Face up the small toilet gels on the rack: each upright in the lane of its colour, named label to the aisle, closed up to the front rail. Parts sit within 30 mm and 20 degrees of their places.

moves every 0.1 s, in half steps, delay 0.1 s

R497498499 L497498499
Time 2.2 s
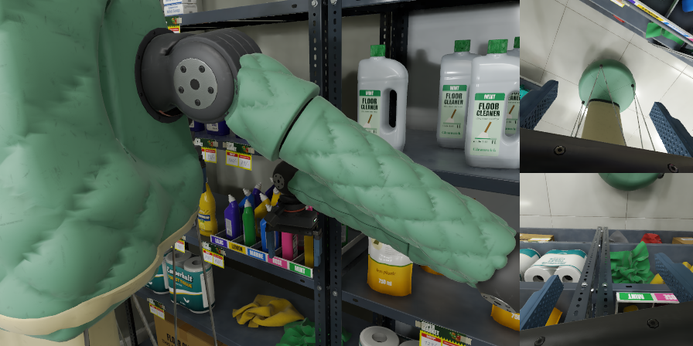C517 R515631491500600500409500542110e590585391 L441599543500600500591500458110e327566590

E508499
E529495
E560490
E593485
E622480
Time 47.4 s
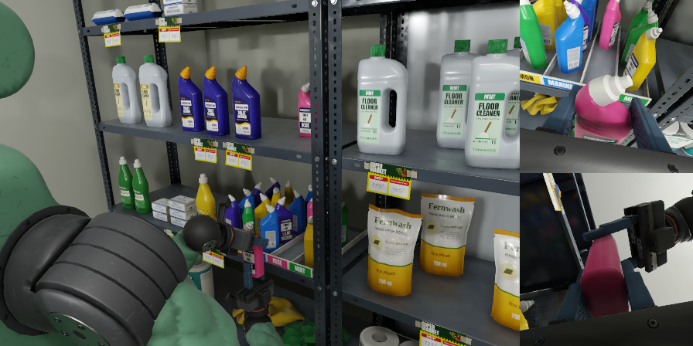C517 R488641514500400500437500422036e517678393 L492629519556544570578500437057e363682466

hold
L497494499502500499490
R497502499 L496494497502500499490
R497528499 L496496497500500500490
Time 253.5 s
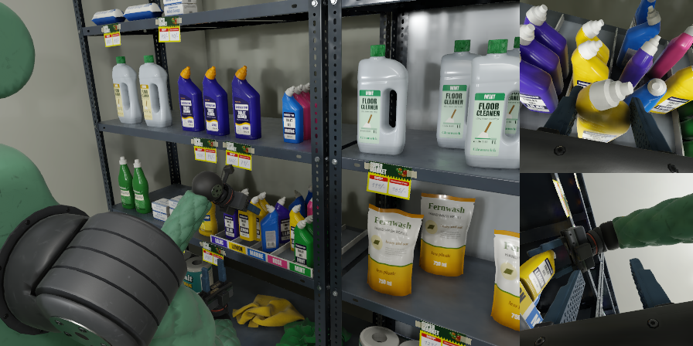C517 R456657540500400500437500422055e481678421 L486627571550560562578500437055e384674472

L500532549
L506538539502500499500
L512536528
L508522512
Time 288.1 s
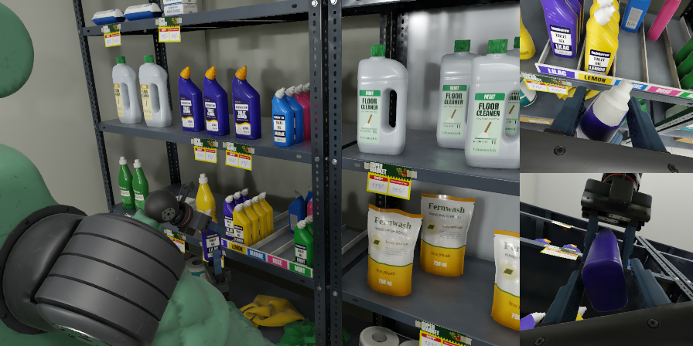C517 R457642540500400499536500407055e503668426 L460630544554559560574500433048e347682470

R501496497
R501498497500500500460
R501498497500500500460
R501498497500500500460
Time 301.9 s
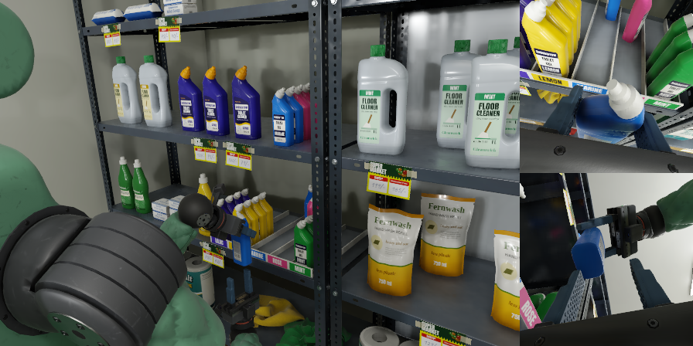C517 R476658524500400500430500428055e499682403 L482630532551559563578500437056e366681468

L488498477
L495498491
hold
hold
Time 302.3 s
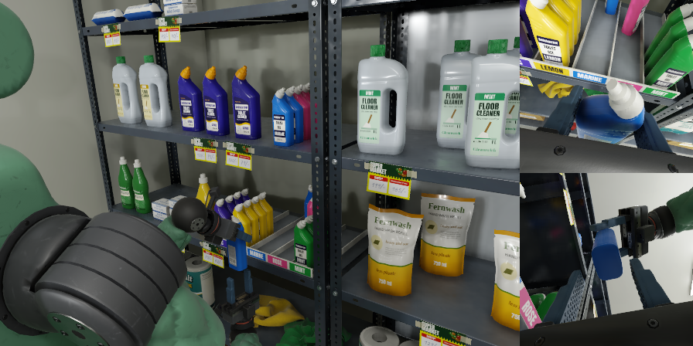C517 R476658524500400500430500428055e499682403 L480630528551559563578500437056e364683465

R500458496502502499500e513492504
R500422496e524490499
R500414496e524490499
R498430496 L499496498
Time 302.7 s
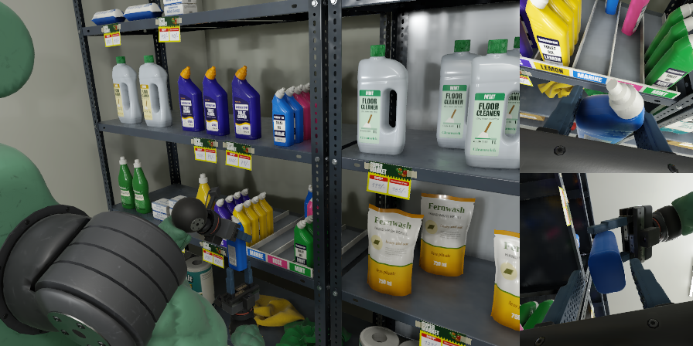C517 R477648524500400500430500429055e502681402 L480630528551559563578500437056e364683465

R499456498
R497484499
hold
R497498499500500500460
R499498498500500500460
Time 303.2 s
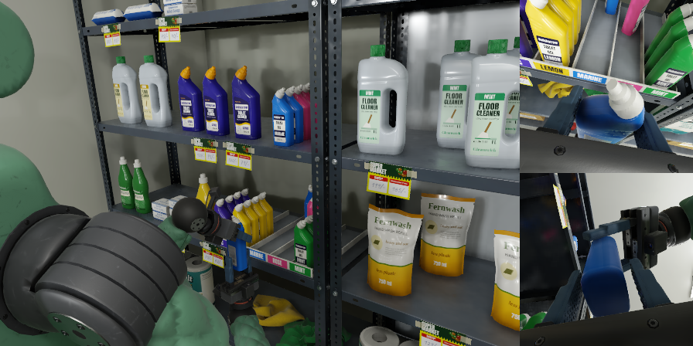C517 R476641524500400500430500429055e504681401 L480630528551559563578500437056e364683465

R499496498500500500460
R499496498500500500460
R497496499500500500490
R497498499500500500490
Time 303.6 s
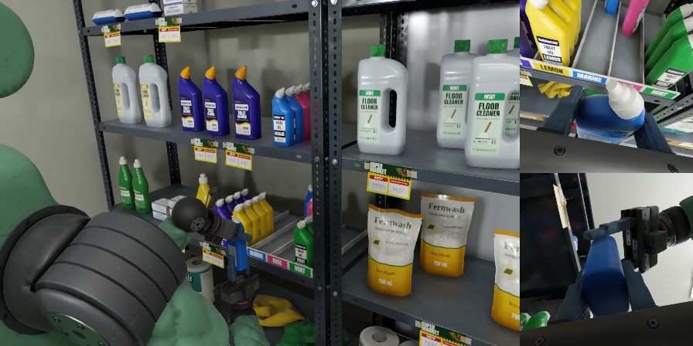C517 R477641523500400500430500429037e504681401 L480630528551559563578500437056e364683465

R497498499500500500490 L497498499500500500521
hold
R499496498
hold
R499494498500502500500 L498496496
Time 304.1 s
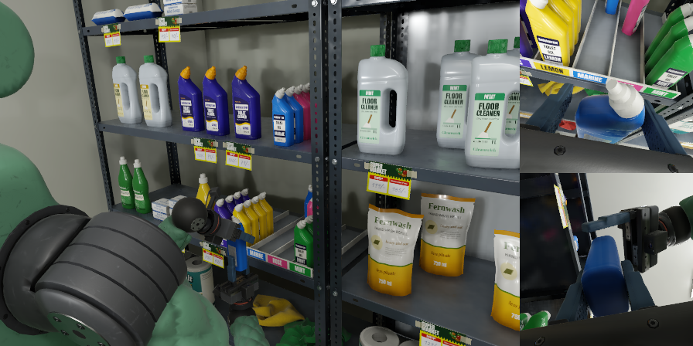C517 R477641524500400500430500429036e504681401 L480630528551559563578500437077e364683465

R497496499500520500500 L500494496502506499500
R496496497500542500500 L499492494502512499500
R496496497500568500500 L497492495500514500500
R497496499500588500500 L499492494500512500500
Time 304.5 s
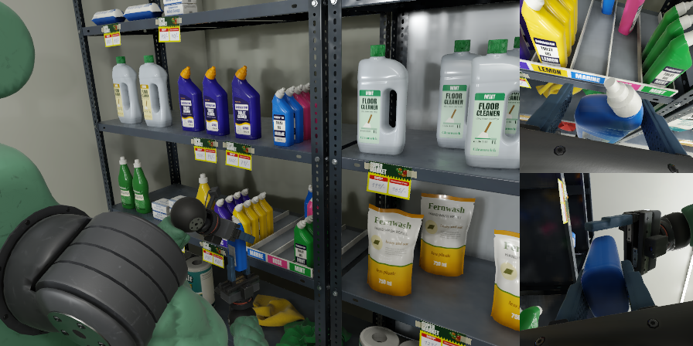C517 R477641524500400500423500436036e501682400 L480630528553559562576500435077e363682465

R499496498500596500500 L500494496500508500500
R499496498500598500500e432520499
R499496498500600500500
R499496498501600502500
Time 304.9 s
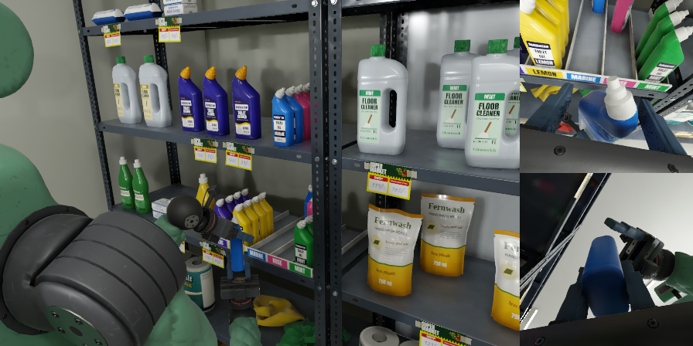C517 R476641523500400500400500504036e488687398 L480629527557559557571500429077e361682467

R499496498501600502500
R499494498501598502500e424508509
R499496498498598501500
R499496498501598502500 L499498498
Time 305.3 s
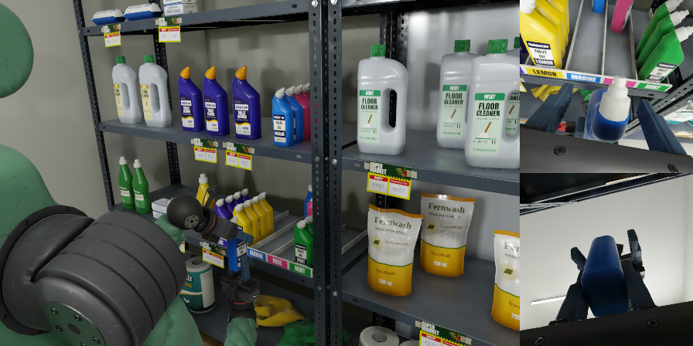C517 R476641523500400499430500571036e471691398 L480629527557559557571500429077e361682467

R499496498501594502500
R499496498501596502500e454496516
R499496498500594500500e497496508
R501496497500594500500e506496508
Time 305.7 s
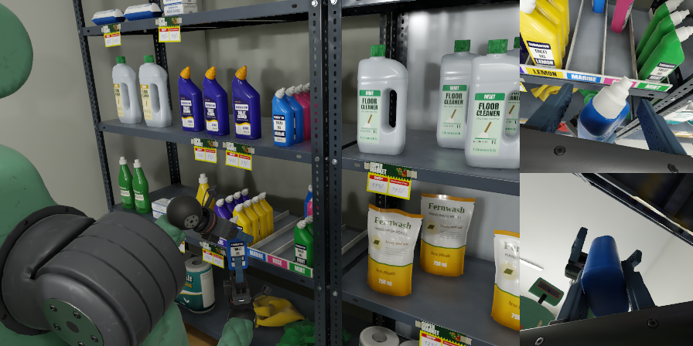C517 R476641524500400500493500600036e456691399 L480629527557559557571500429077e361682467

R503496496500580500500e505496509
R501496497500562500500e505498509
R499494498500536500500e509498509
R499494498
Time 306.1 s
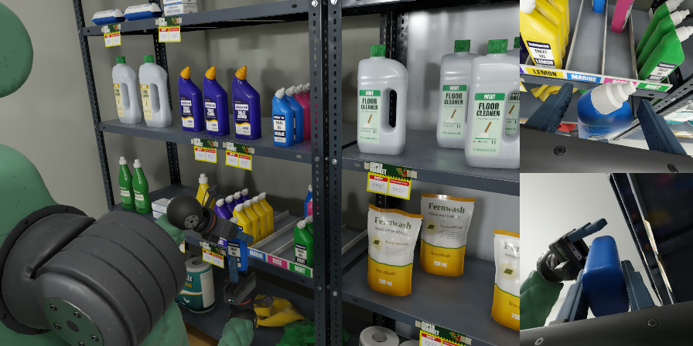C517 R477641524500400500545500589036e457691399 L480629527557559557571500429077e361682467

hold
L501496497500500500460
L499498498500500500460
L499498498500500500460
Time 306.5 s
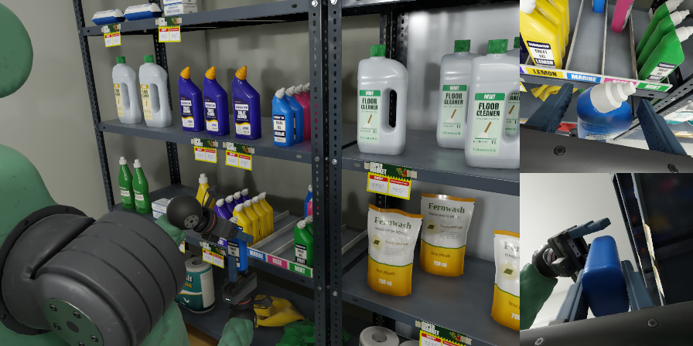C517 R476641524500400500555500584036e457691399 L480629527557559557571500429077e361682467

L499498498500500500460
L499496498500500500490
L501496497500500500490
R501496497503500501519 L501496497502500499490
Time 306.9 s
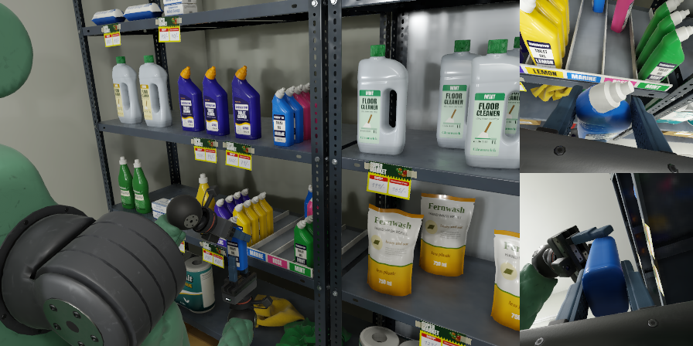C517 R476641524500400500554500584036e457691399 L480629527557559557571500429056e361682467

hold
R499496498500500500500 L499498498500500500500
hold
R500500496
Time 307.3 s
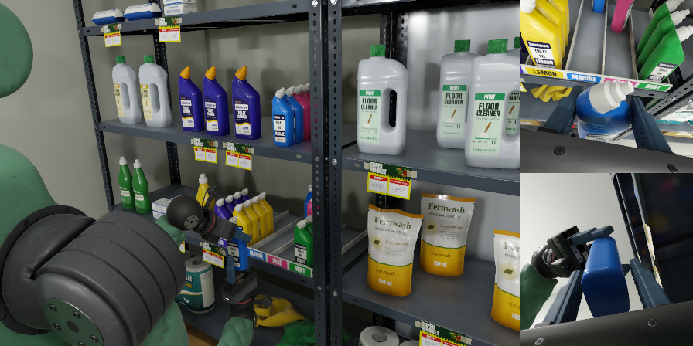C517 R476641524500400500554500584055e457691399 L480629527557559557571500429056e361682467

R501522497
R499552498
R499572498
R501576497
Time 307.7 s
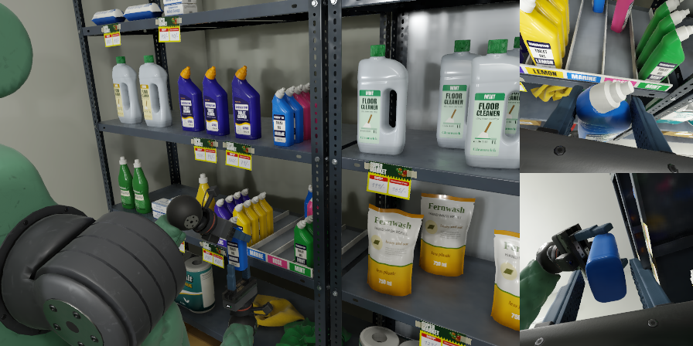C517 R476648524500400500554500584055e457691399 L480629527557559557571500429056e361682467

R501550497
R499518498
hold
hold
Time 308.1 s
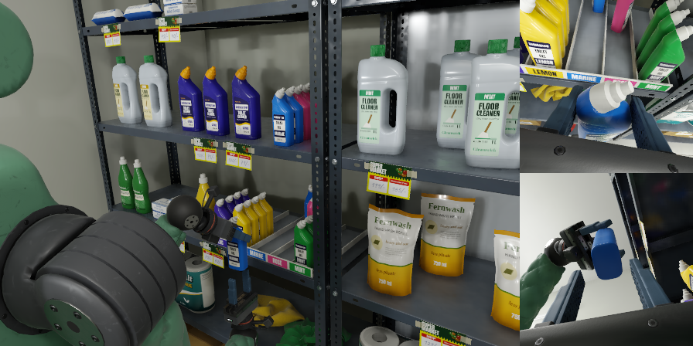C517 R476658524500400500554500584055e457690400 L480629527557559557571500429056e361682467

hold
hold
R502496499 L501496497
R504496498 L503496496
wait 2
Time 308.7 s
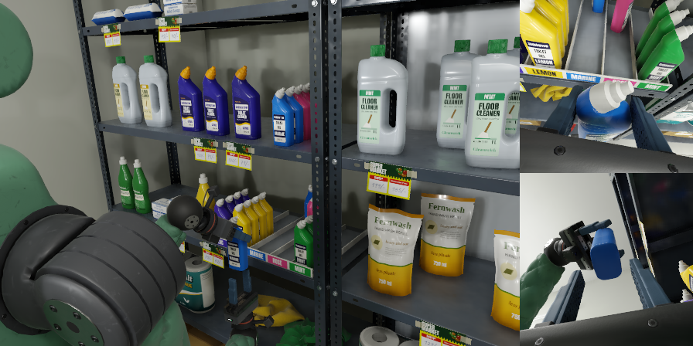C517 R477658524500400500554500584055e457690401 L480629527557559557571500429056e361682467

hold
L515492508502502499500
L535486520
L556482535503504496500
R501498497 L569482543504506496500
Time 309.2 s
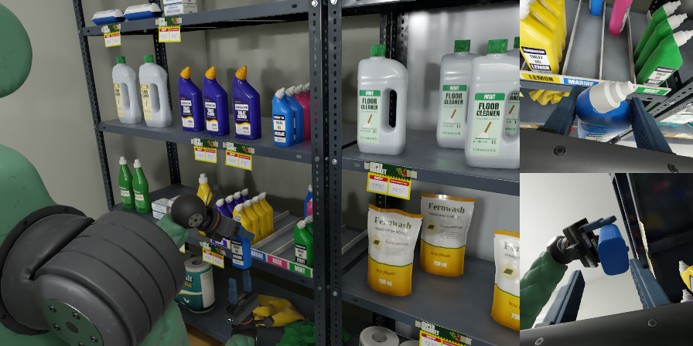C517 R477657524500400500554500584055e457690401 L484628529558558557570501429056e364681469

L579484550504506496500
L582490551504506496500
L583496548504508496500
L574506543503508496500
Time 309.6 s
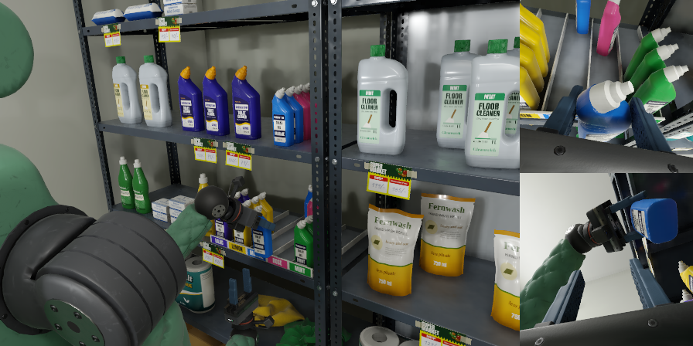C517 R477658524500400500554500584055e457690400 L498626539561555556568500426056e375675475

L554522531500506500500
L534534519497504504500
L512538505494502505500
L499534498494502505500
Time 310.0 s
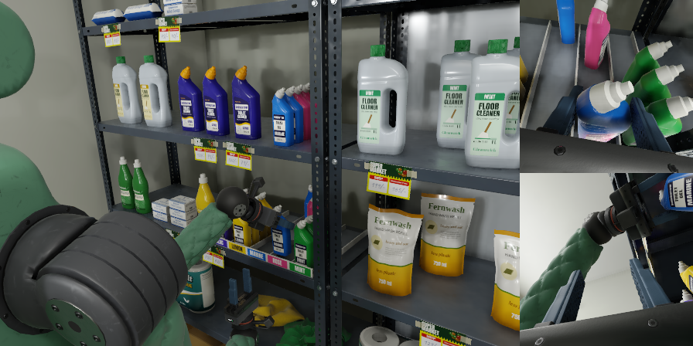C517 R477658524500400500554500584055e457690400 L512630547564555554564500423056e381671478

L494524496496502504500
L496512497499500503514
hold
hold
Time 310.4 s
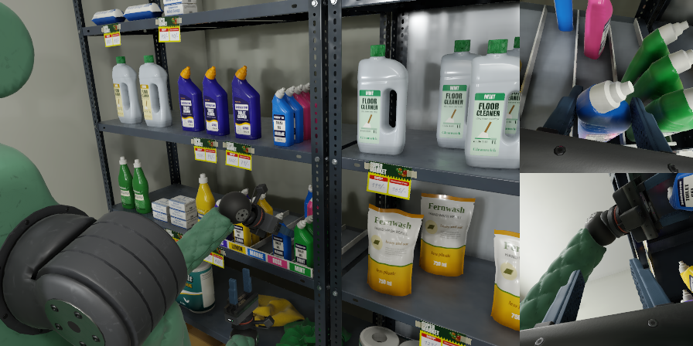C517 R477658523500400500554500584055e457690400 L513637548563559551563500422056e380672477

hold
hold
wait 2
L483490484498502501500
L466482472
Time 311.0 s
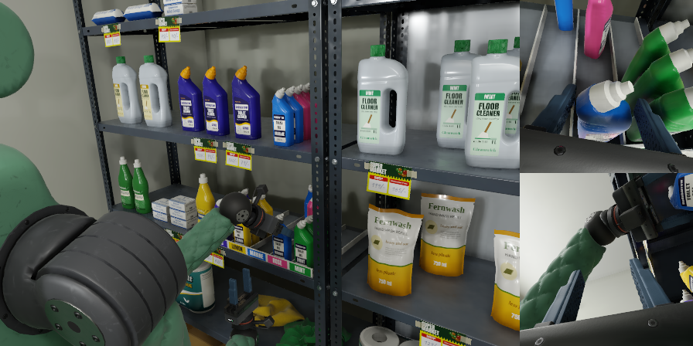C517 R477658524500400500554500584055e457690400 L512637547563559551563500422070e380672477

L451478473497502504500
L441478485497500504490e464502514
L434478507497498504500
L432484525497496504500
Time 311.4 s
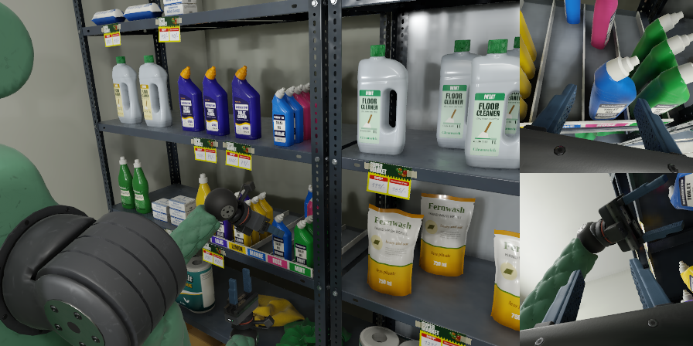C517 R477658523500400500554500584055e457690400 L501633543562561550563500422070e374673477

L447486542497494504500
L461490556499492503500
L493494562499494503500
L521500568500492500500
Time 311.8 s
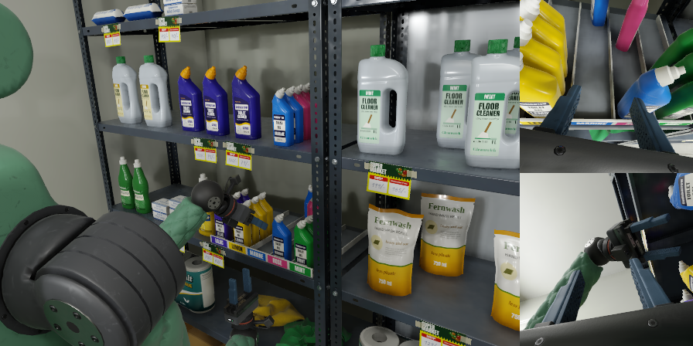C517 R477658524500400500554500584055e457690400 L491631553558563551566500425060e368672482

L551504570502492499500
L569508570502492499500
L579512572502494499500
L577518573502496499500
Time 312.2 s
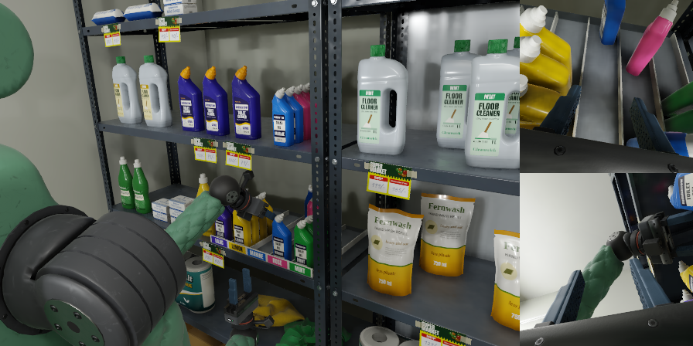C517 R477658524500400500554500584055e457691400 L502633569556563554570500429060e377666487

L576518576500498500500
L572512576498498501500
L567504574494500505500
L558498567491500509500
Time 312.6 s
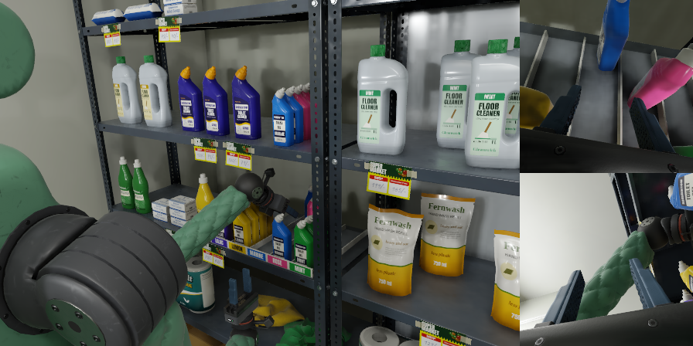C517 R477658524500400500554500584055e457691400 L518638586554564554571500430060e390656493

L545492553491500509500
L533490535493500508500
L517492516
hold
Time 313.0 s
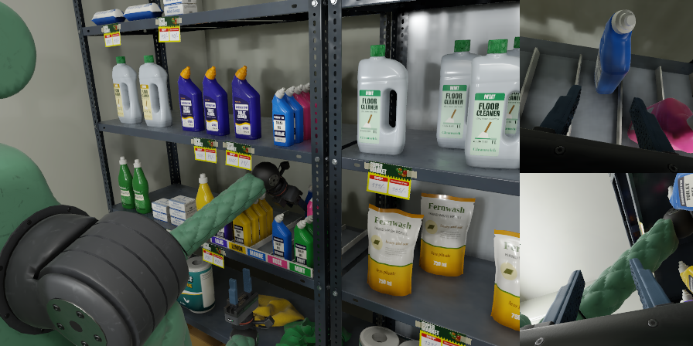C517 R477658524500400500554500584055e457691400 L527637597550571550571500430060e402641499

L497496499
hold
hold
L499498498
hold
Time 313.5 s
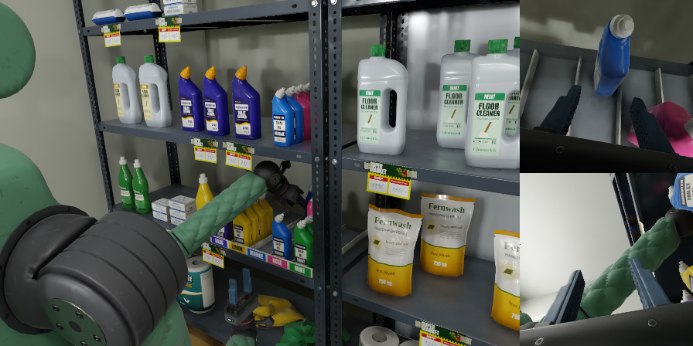C517 R477658523500400500554500584055e457691400 L528637597550571550571500430060e403640500

L497498499
hold
hold
hold
L515496512500502500500
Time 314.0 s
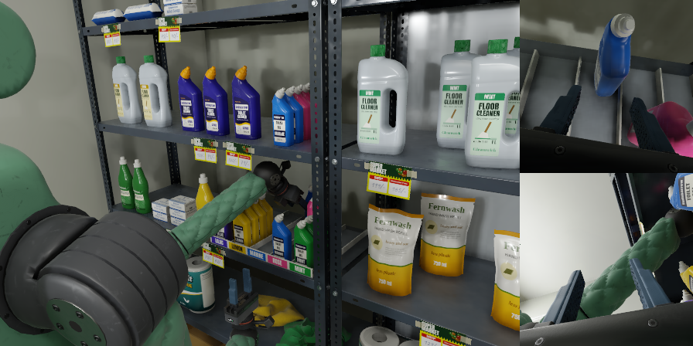C517 R477658523500400500554500584055e457691400 L527637597550571550571500430060e403640500

L531498527
L545498540
L550502546
L545500544
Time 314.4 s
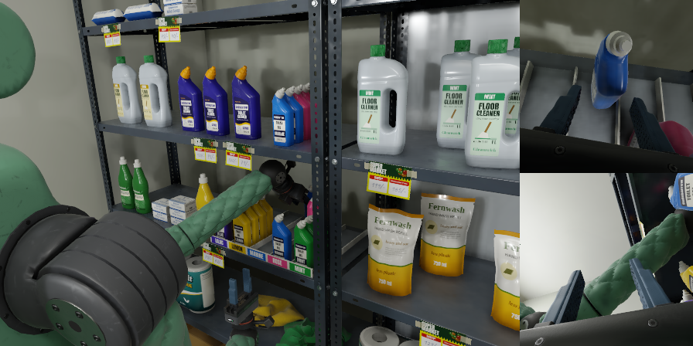C517 R477658523500400500554500584055e457691400 L533638603550571550570500429060e409633502

L536502536
L518500518
L504494504
hold
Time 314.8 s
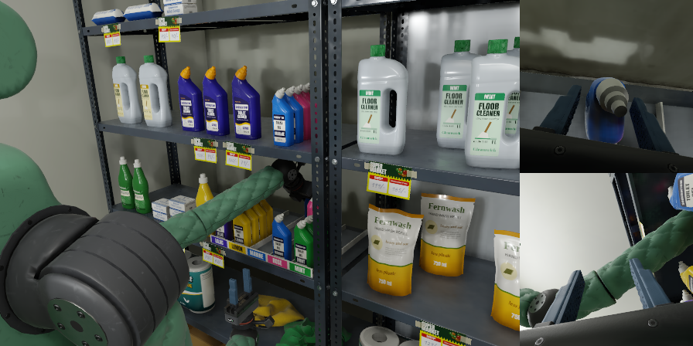C517 R477658523500400500554500584055e457691400 L542639611550571550570500429060e417621504

L497496499500498500460
L497498499500498500460
L498496496500500500460
L498496496500500500460
